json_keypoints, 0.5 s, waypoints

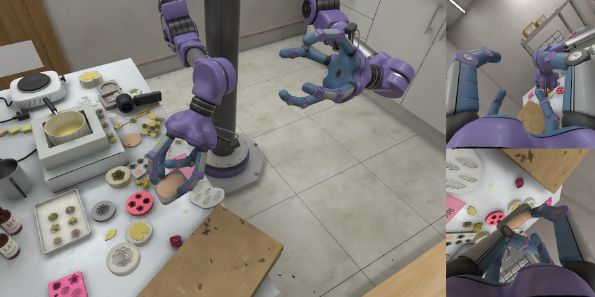R 768 -337 152, 41 -53 -74, 25 -72 65, 0, tips 0 31 133, 43 -1 181, 0 48 179, -42 -1 181. L 729 -23 388, -3 -97 24, -100 4 2, 113, tips 0 66 179, 67 0 179, 0 -67 179, -67 0 179. Camera 1259 -336 765, -66 18 -73, 26 97 0
{"right": {"points": [718.5, -273.7, 240.7, 765.1, -330.3, 145.2, 770.1, -344.6, 158.3], "thumb": [0.0, 30.9, 133.2], "index": [43.3, -1.3, 181.0], "middle": [0.0, 47.8, 179.2], "ring": [-42.4, -0.8, 181.0]}, "left": {"points": [732.7, 93.2, 359.6, 662.0, -20.6, 389.5, 795.2, -25.8, 387.2], "thumb": [0.0, 66.3, 179.0], "index": [66.6, 0.0, 178.7], "middle": [0.0, -66.6, 178.7], "ring": [-66.7, 0.0, 178.7]}}

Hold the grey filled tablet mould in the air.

{"right": {"points": [675.6, -268.3, 337.8, 737.5, -285.6, 236.0, 742.8, -303.1, 244.1], "thumb": [0.0, 31.0, 132.2], "index": [30.3, -0.3, 176.8], "middle": [0.0, 47.7, 179.3], "ring": [-29.6, -0.3, 176.8]}, "left": {"points": [726.9, 82.7, 357.1, 653.2, -29.2, 387.0, 786.3, -38.0, 384.8], "thumb": [0.0, 66.7, 179.2], "index": [66.8, 0.0, 179.0], "middle": [0.0, -66.8, 179.0], "ring": [-66.8, 0.0, 179.0]}}
